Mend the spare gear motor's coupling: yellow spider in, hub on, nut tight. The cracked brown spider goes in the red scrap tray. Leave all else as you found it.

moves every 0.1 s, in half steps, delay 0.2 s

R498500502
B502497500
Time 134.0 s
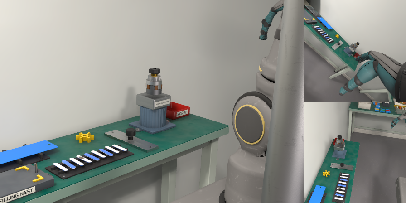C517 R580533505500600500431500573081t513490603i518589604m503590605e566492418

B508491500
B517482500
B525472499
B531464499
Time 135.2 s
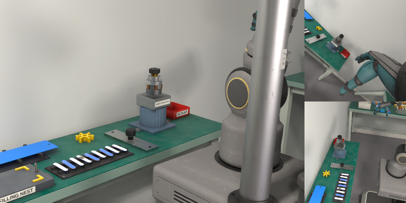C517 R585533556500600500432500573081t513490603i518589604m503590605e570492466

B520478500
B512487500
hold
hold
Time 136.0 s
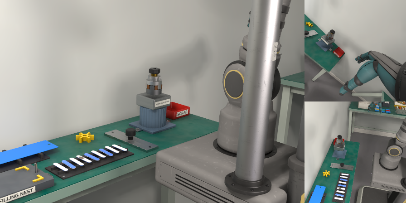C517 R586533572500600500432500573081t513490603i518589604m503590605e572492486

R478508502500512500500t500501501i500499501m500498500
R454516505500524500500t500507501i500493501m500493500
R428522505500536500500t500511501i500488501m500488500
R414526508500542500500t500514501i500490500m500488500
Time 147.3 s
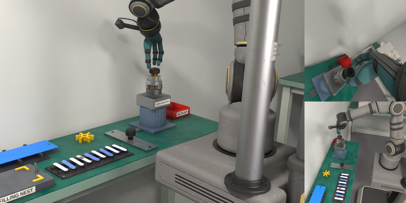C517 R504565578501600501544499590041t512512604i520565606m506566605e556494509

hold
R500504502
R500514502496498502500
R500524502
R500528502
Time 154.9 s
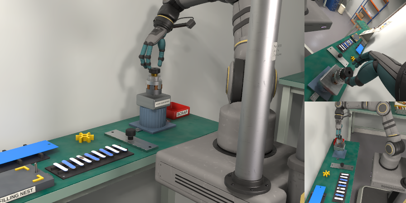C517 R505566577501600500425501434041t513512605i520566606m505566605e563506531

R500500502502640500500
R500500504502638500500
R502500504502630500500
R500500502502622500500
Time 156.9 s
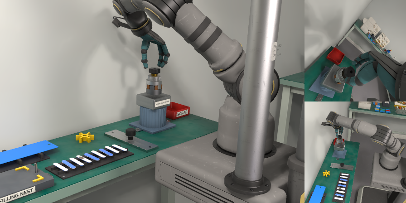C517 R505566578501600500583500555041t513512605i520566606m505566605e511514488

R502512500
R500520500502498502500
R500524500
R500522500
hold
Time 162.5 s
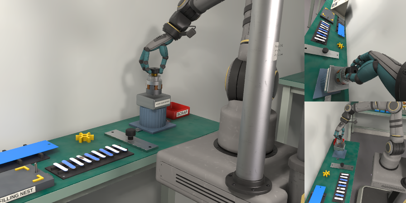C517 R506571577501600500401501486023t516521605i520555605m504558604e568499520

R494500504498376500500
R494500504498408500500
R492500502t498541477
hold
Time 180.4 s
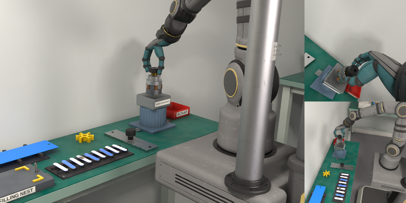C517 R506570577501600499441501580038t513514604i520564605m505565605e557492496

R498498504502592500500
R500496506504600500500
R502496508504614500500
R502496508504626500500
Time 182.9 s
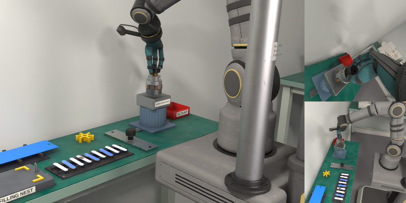C517 R505570578500600500533500594027t512520604i521558606m505560605e550494504

R498500498500400500500
R498500500502414502500
R498500500500420502500
R500500500500420500500
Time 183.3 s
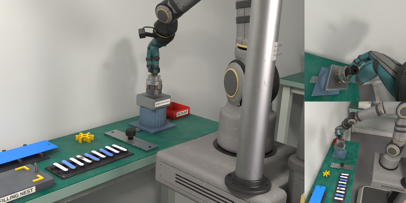C517 R505570577501600499468501595026t512520604i521558606m505561605e556492495

R498500500500418500500
R498498500502414502500
R498500500500400502500
R496498500500382502500
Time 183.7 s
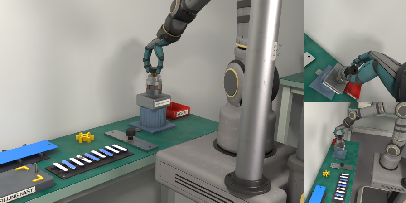C517 R506570577501600500429501571026t512520604i521558606m505561605e557492496

R498500500500368502500
R498500500500360502500
R498500500500358502500e486546612
R500500500500356500500
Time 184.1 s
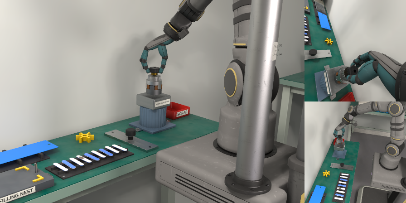C517 R506570577501600500401501511027t512519605i521556606m505559605e555494506

R500500500498356500500
R500500500498358498500
R500500500498392498500
R500500500500436498500i498491497m500494498
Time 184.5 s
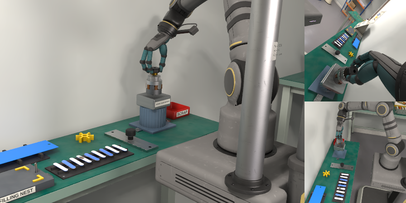C517 R506570577500600501426500433027t514518605i521556606m505558605e552502525

hold
hold
hold
Rt500521495
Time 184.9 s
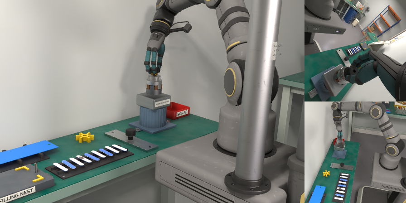C517 R506570577500600500456500410027t514518605i520556605m505558605e548509533

R498500500500502500500t500509498i499496499m500497499
R498498500500508500500t500499500i500501500m500501500
R498498500500516500500t500499500i500501500
R498498500500540498500t500499500i500502500m500502500
R498500500500568498500t500499500i500502500m500502500
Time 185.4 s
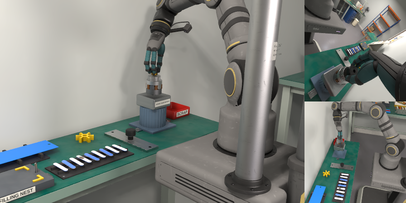C517 R506570577499600500454500411030t515516605i520558606m505559605e548509533

R500500498500600500500t500497500i500504500m500504500
R500498498500622500500t499496500i500506500m500504500
R500498500500636500500t499498499m500504500
R500498502500640500500t499500500
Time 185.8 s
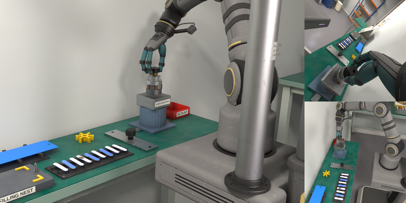C517 R505570577500600500428500431035t514513605i520560606m505561605e551504528

R500500502500642500500t499502500
R500500502502640502500
R500498502502626502500
R500498502502612500500
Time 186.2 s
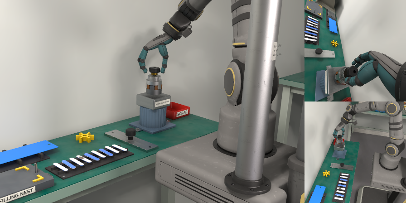C517 R505570577501600500400501504040t513512605i520565606m505565605e555495511

R500498502502598500500
R498498502502590500500
R496498502502582500500
R496498502502580500500
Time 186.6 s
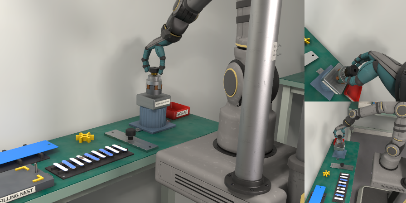C517 R506570577501600499431501573039t513513605i520565606m505565605e557492497

R496498504502584500500
R498498506502592500500
R500496508504600500500
R502496508504614500500
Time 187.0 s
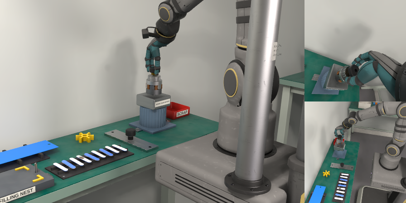C517 R505570577501600499466502594039t513513605i520565606m505565605e557491494

R502496506504626500500
R502498506504636500500
R502500504502640500500
R502500502502610498500
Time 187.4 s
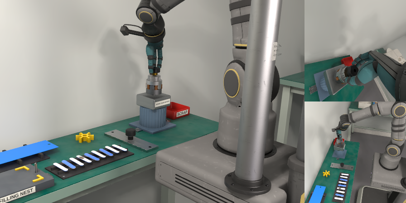C517 R505570578500600499528501596039t513513605i520565606m505565605e552493501

R502502498500566498500
hold
hold
R500500500
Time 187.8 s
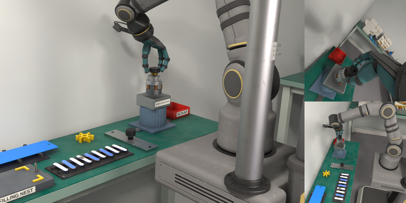C517 R506570578500600501582500557039t513513605i520565606m505565605e544498513

hold
Rt500505500i500495500m500496500
Rt500506500i500494500m500495500
Ri500494500
R500500502500498500500t500505500i500494500m500495500
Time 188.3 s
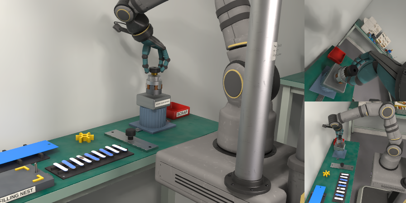C517 R505570578500600501583500556035t513515605i520563606m505564605e543498514

R500500502500496500500t500502500i499498500m500499500
R500500500500492500500t500509498i499495499m500496499
R500500500500480500500t501517495i499491497m500493497
R498500500500454500500t502521494i499489497m500491497
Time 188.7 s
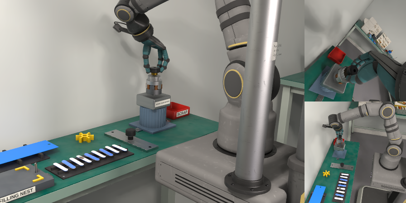C517 R506570578500600501582500557030t513518605i520559606m505561606e543498514

R498498500500426500500
R498498500500396500500t501520494i498488497m500490497
R498498500498376500500
R498498498498370500500
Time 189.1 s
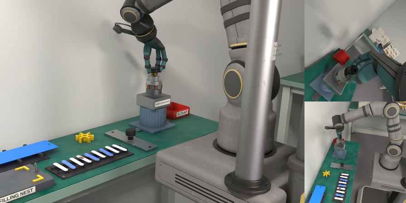C517 R505570578500600500568500573027t513520604i520559605m505560605e546496510

R498500498500374500500
R498500498502388500500
R500498500502404502500
R500498500502416502500
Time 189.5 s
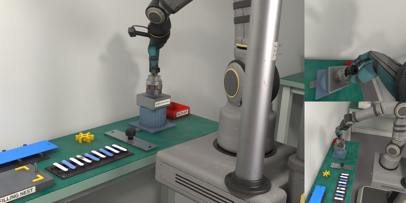C517 R505570577500600499493501600027t512520604i520559605m506561605e555492497

R500500500500420500500
R500500500500418500500
R498500500500414500500
R498498500500410502500
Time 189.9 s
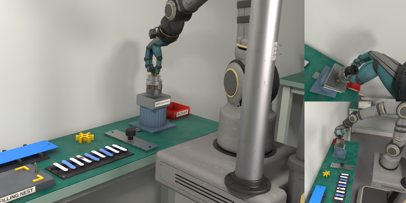C517 R506570577501600500446501584027t512520604i520559605m506561605e557491494

R498498500500394502500
R498498500500376502500
R498498500500364502500
R498500500500360502500t503521494i499490497e488538610
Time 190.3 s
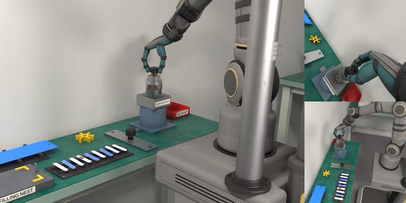C517 R506570577501600499410501543027t512520604i520558605m506560605e557492500

R500500500500358502500
R500500500500356500500
R500500500500356500500
R500500500498364500500
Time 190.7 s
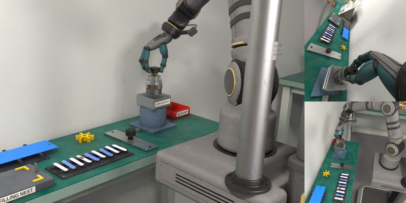C517 R506570577500600501407500464027t513518605i520557605m506559605e554498517

R500500500498404500500
hold
R498500498500482498500
hold
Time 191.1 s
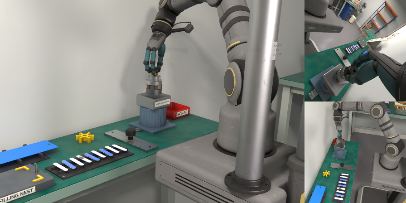C517 R506570577499600500452500412027t514518605i520557605m506558605e549508532

hold
hold
R500500500500500500500
hold
Rt499522493i499491498m499493498
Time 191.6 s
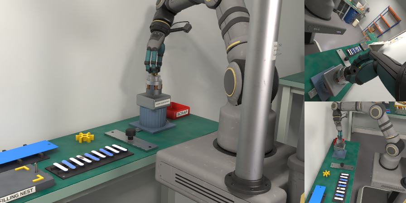C517 R506570577500600500456500410027t514518605i520557605m506558605e548509533

hold
R500500500500500500500
hold
hold
hold
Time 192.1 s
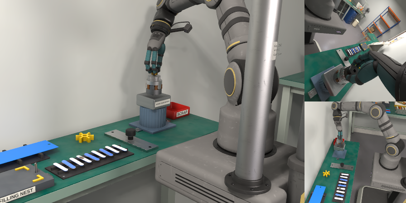C517 R506570577499600500456499410027t514519604i521558605m505559605e549509533

R498500498t499515496i499493498m500494498
R498500498502502496500t500505499i500498499m500498499
R498498498502508496500t500499500i500501500m500501500
R498498500502516496500t500499500i500502500m500502500
R500498500500540498500t500499500i500503500m500503500
R500498500500568500500t500499500i500503500m500503500
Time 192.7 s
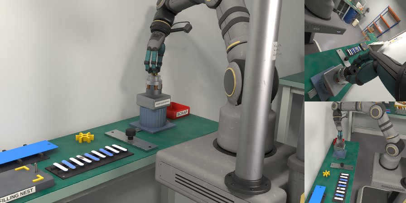C517 R506570577499600500455500411029t514517604i521558605m505559605e549509533

R500500498500600500500t500496500i500506500m500505500
R498498500500622500500m500503500
R498498500500636500500t499498500
R498498502500640502500t499500500i499501500
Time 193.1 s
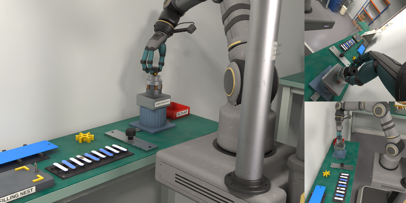C517 R506570577500600500428500431035t513514605i521562605m505563605e552504528

R500500502502642502500
R500500502502640500500t500501500
R500498502500626500500
R500498502500612500500
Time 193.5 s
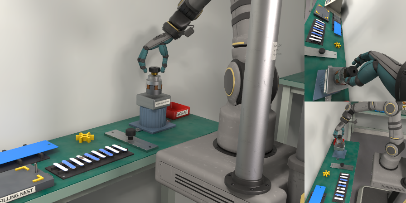C517 R505570577500600500400500494040t513512605i520565605m505565605e555495511

R500498502502600500500
R498498502502590500500
R496498502502582500500
R496498502502578502500
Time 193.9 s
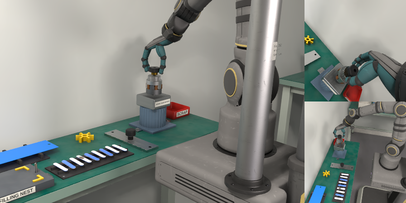C517 R506570577501600499427502568039t513513605i520565605m505565605e557492497

R498498504502582502500
R500498504502592500500
R500498506504602500500
R500496508504614500500m501500500
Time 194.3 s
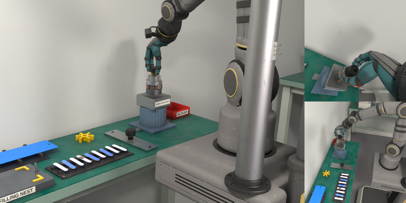C517 R505570577500600499460501592039t513513605i520565605m505565605e557491494

R500496508504626500500
R502498506502636498500
R502500504502640498500
R502500502502610498500
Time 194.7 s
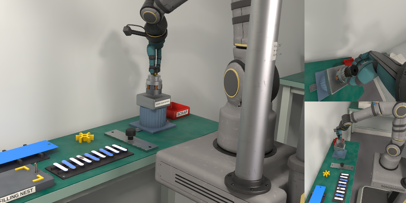C517 R505570578499600499519501598039t513513605i520565605m505565605e552493501

R502500500500566498500
R502500498
hold
hold
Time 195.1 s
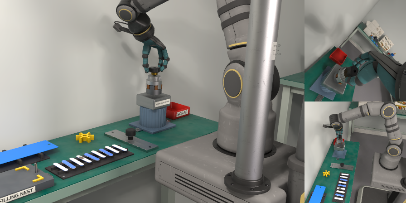C517 R505570578499600501579500561039t513513605i520565605m506565605e544498513

hold
Rt500504500i500496500m500496500
Rt500505500i500495500m500495500
R500500502500498500500t500505500
Rt500505500i500495500m500495500
